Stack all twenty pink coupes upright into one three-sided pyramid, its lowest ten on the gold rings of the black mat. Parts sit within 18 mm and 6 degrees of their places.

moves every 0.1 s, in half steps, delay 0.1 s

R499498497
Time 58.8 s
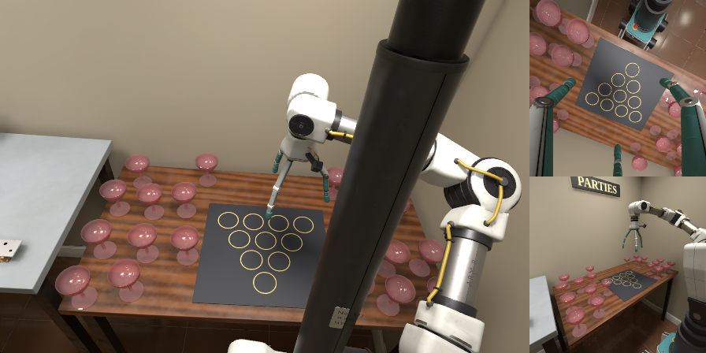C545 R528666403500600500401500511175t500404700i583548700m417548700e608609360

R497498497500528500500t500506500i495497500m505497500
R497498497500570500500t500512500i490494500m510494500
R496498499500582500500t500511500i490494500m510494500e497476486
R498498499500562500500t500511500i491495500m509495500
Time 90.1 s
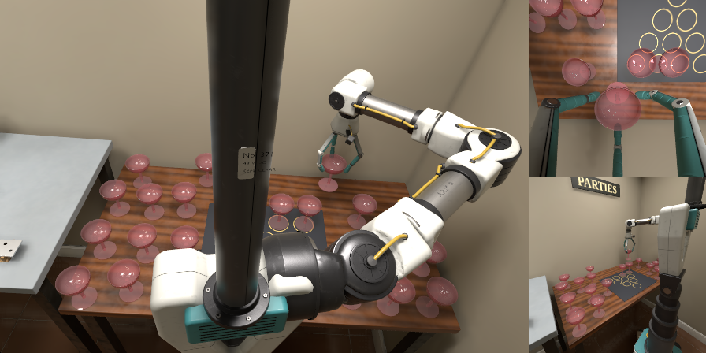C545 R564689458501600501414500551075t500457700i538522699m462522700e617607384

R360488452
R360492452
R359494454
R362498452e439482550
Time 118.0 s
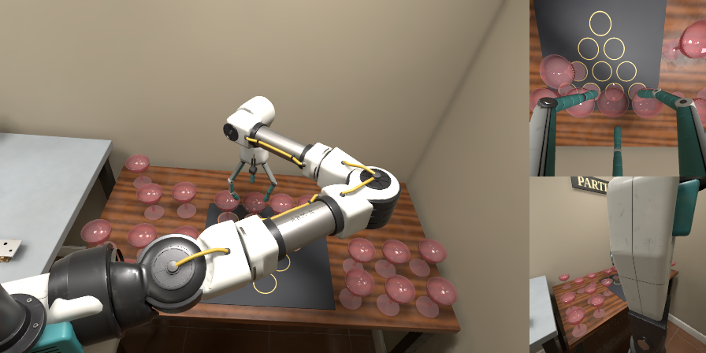C545 R495702438501600499414501551088t500450700i544525699m456525700e553618368

R361514556e412456609
R361514556
R361512556
R361512554
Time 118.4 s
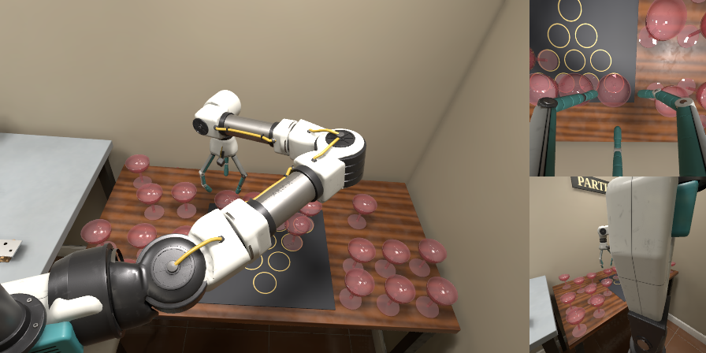C545 R475704446501600499414501551088t500450700i544525699m456525700e538612386

R361510554
R361510556e382492581
R361510556e375494574
R359508555
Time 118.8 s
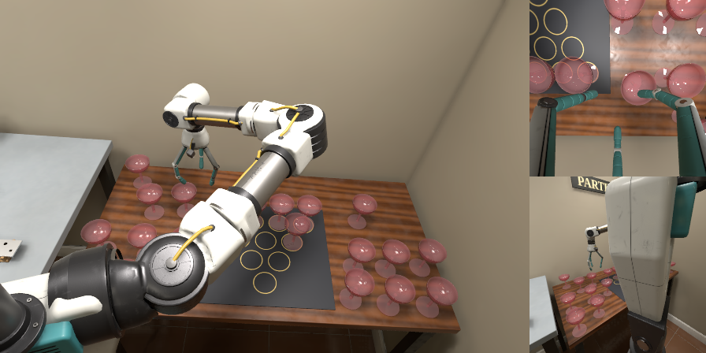C545 R453706456501600499414501551088t500450700i544525699m456525700e518609400

R359506555
R359504555
R361504556
R361504556e351520536
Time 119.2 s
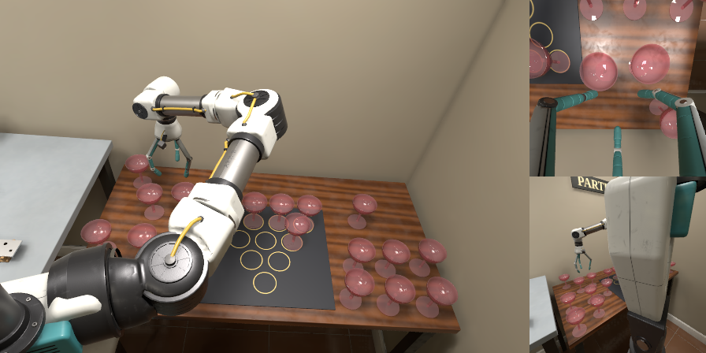C545 R431708465501600499414501551088t500450700i544525699m456525700e496611409

R363502555
R368500553
R387500542
R412500532
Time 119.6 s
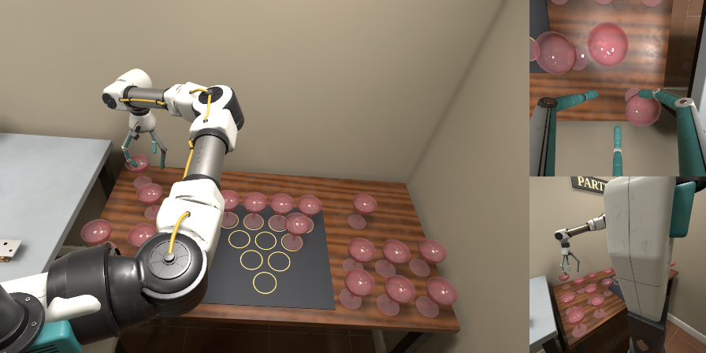C545 R407709475500600499414501551088t500450700i544525699m456525700e471615413

R442498519
R468498512
R486498503502502501500
R494498500
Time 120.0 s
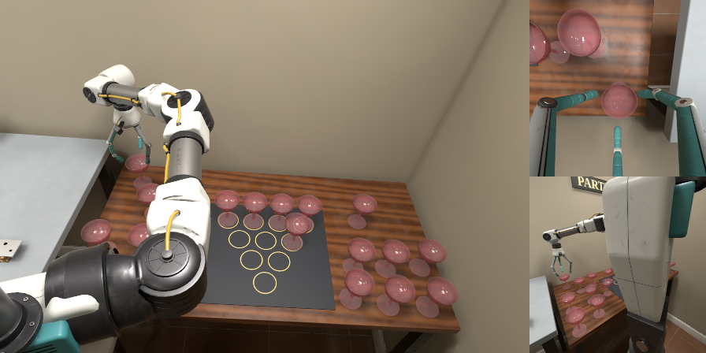C545 R400709478500600499414501551088t500450700i544525699m456525700e462618412

hold
hold
hold
R499518497
R501538498
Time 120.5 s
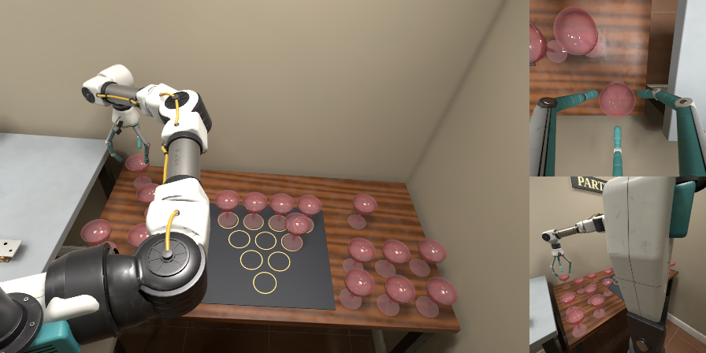C545 R399709479500600500414500551088t500450700i544525699m456525700e462618412

R501552498e486528497
R501550498e485530499
R499540497e486524497
R499528496
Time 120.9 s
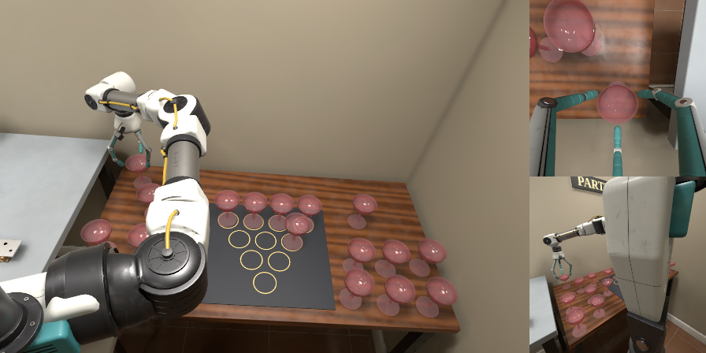C545 R400718479500600500414500551088t500450700i544525699m456525700e460622412

R499514497
hold
hold
hold
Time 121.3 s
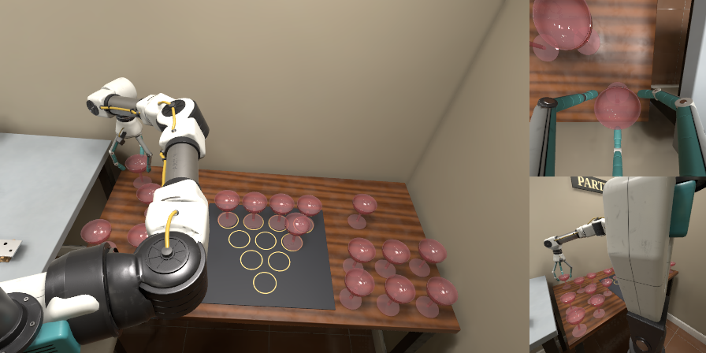C545 R400720479500600500414500551088t500450700i544525699m456525700e460623412

Rt500503500i497499500m503499500
Rt500505500i495498500m504498500
Rt500505500m504498500
Rt500505500i496497500m504497500
Rt500502500i498499500m502499500
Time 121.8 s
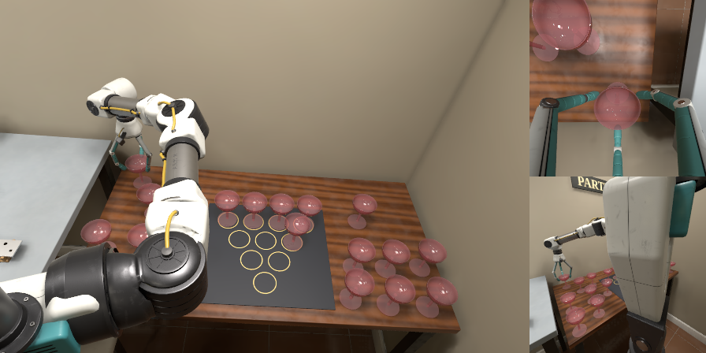C545 R400720479500600500414500551077t500455700i539523699m461522700e460623412

Rt500504499i495497499m505497499
R499494497
R501474496t500505499i494496499m505497499
R505448493i495496500
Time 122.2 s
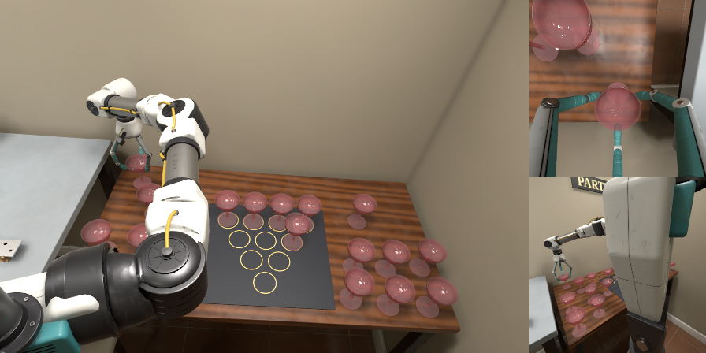C545 R400719479500600500414500551074t500457699i538522699m463521699e460623412

R517414487
R533390480t500504500e560434498
R556382469
R575388457
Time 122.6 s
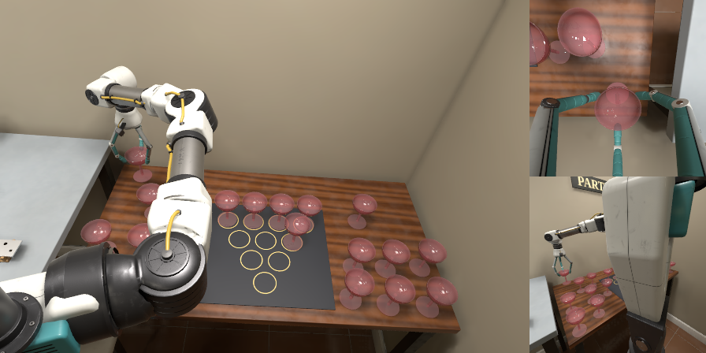C545 R404705477500600501414500551074t500457699i538522699m463521699e469613412

R596408447
R608424441e634450476
R616442438e637458467
R620454433
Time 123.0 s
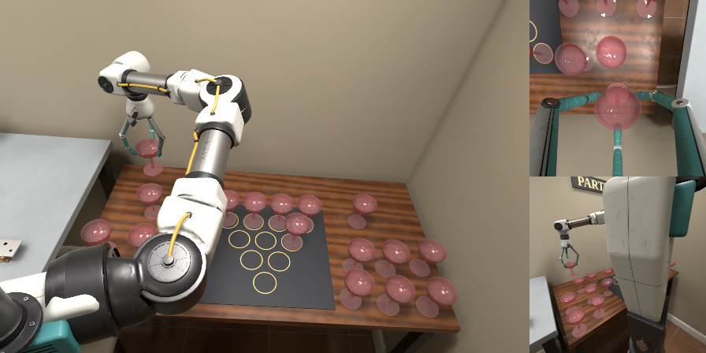C545 R420692469500600501414499552074t500457699i538522699m463521699e491604409

R622466431
R623472430
R625480430
R625484430e626504435
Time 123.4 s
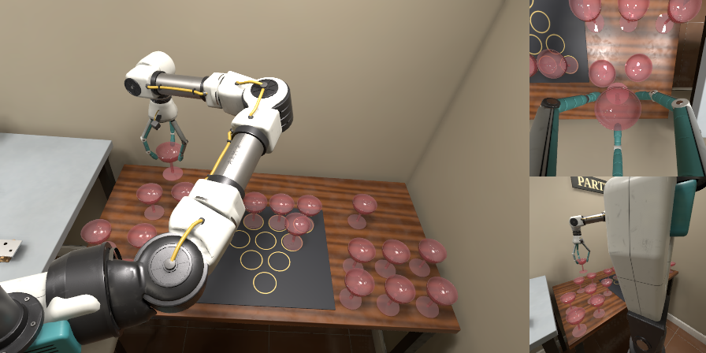C545 R443687457500600501414499551074t500457699i538522699m463521699e513602401

R625490430e621512429
R625492430e617520423
R625494430e613526417
R627496431
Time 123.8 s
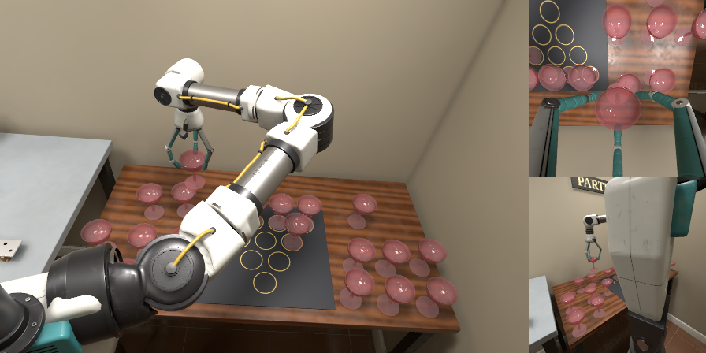C545 R461686447500600501414499551074t500457699i538522699m463521699e533604389

R624498432
R625500430
R625502430
R625502430
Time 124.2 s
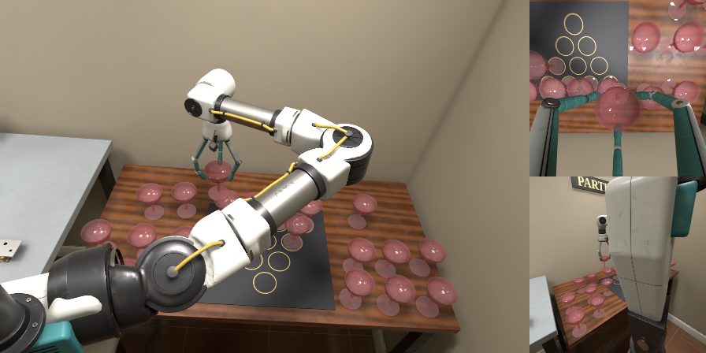C545 R484687436499600500414499551074t500457699i538522699m463521699e549612373

R625504430
R625504430
R622504433
R617504436
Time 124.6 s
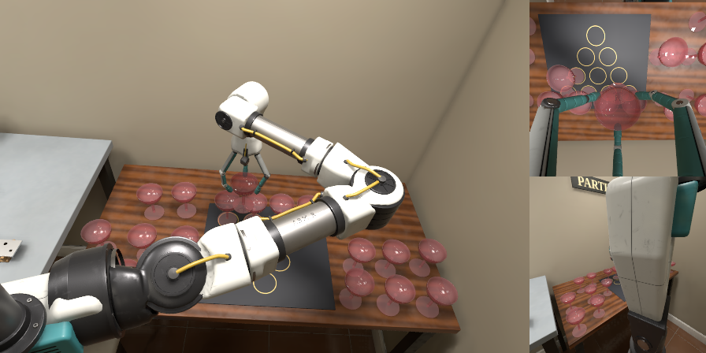C545 R502688427499600500414499551074t500457699i538522699m463521699e561622355

R596502445
R574502459e519550430
R546500472e512534453
R525498484
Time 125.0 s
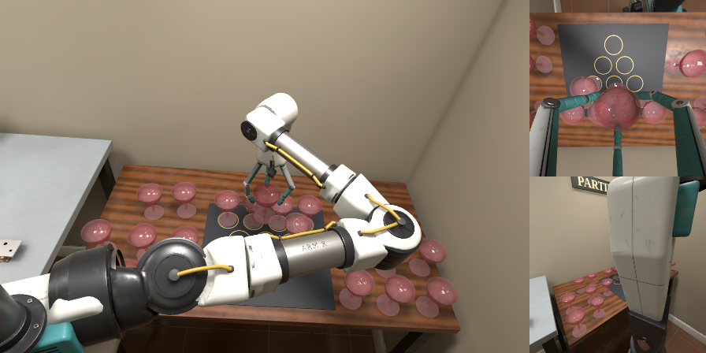C545 R517688419499600500414499551074t500457699i538522699m463521699e565630342

hold
R504496495
hold
hold
hold
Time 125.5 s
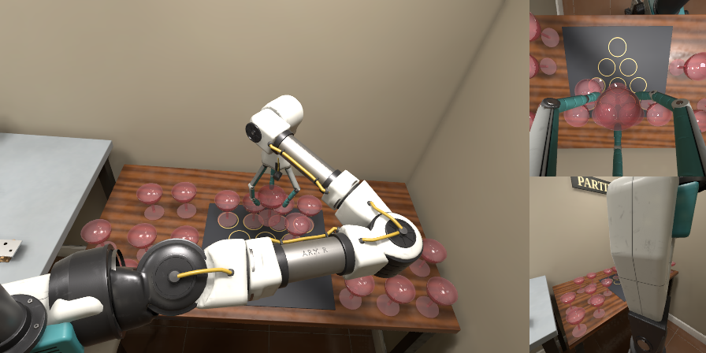C545 R518689419500600500414500551074t500457699i538522699m463521699e565631341

R499518497500498500500
R499544497
R499580497
R497604497
